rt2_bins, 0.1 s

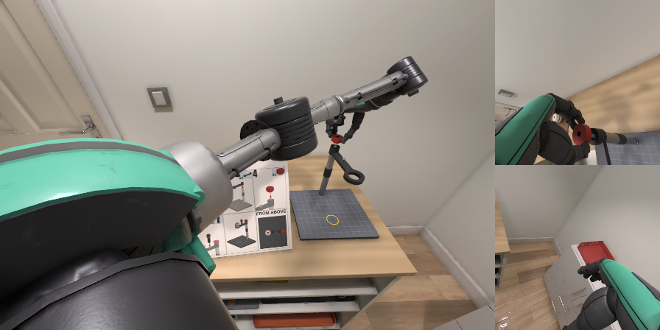R 386 -299 388, 0 0 -100, 100 0 0, 96, tips 15 -12 123, 21 106 124, 4 106 125, -13 107 122, -28 104 102. L 629 311 285, -22 4 -98, -21 -98 0, 27, tips 15 -24 124, 24 -66 125, 6 -67 125, -10 -43 56, -22 -41 51. Base. Head 52 36. Camera 78 69 592, 47 63 -61, 78 -62 -4

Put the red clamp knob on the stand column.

0 128 128 128 128 128 128 0 128 128 128 128 128 128 128 128 128 128 128 128 128 128 128 129 128 127 128 128 128 222 128 128 128 128 128 128 128 128 128 128 128 128 128 128 128 128 128 128 128 128
